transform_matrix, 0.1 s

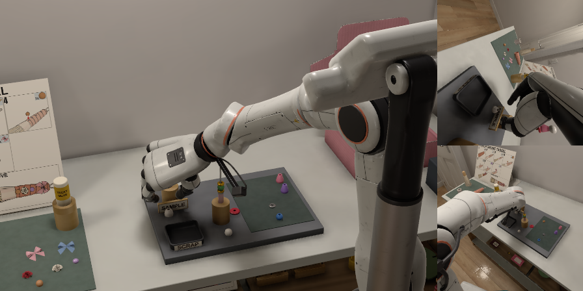R 657 60 78, 52 -22 -82, 38 92 0, 19, tips 22 38 177, 22 95 178, 9 61 105, -14 57 94, -30 56 85. Camera -509 717 1016, 70 -48 -52, -58 -82 -3
matrix: -0.763 0.380 0.523 0.657 0.312 0.925 -0.217 0.060 -0.566 -0.003 -0.824 0.078; gripper: 0.019; thumb: 0.022 0.038 0.177; index: 0.022 0.095 0.178; middle: 0.009 0.061 0.105; ring: -0.014 0.057 0.094; little: -0.030 0.056 0.085

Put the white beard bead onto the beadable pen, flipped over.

matrix: -0.762 0.380 0.524 0.657 0.312 0.925 -0.217 0.059 -0.567 -0.002 -0.824 0.066; gripper: 0.013; thumb: 0.022 0.042 0.177; index: 0.022 0.090 0.178; middle: 0.008 0.062 0.105; ring: -0.015 0.057 0.094
